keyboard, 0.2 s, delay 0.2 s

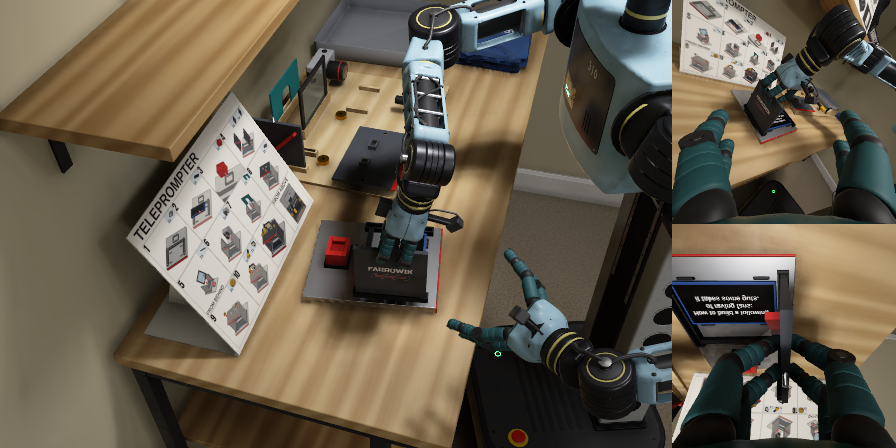R 49 899 843, -26 97 2, -15 -2 -99, 1, tips 18 -8 130, 19 9 130, -19 9 131, -19 -8 130. L 184 811 672, -51 20 83, 66 -53 53, 112, tips 19 66 131, 19 -66 131, -19 -66 131, -19 66 131. Base. Camera 1024, -4 69 72, 100 5 0

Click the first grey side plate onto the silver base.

R> r1 z5 thumb 0 -11 4 index 0 16 6 middle 0 17 6 ring 0 -15 6
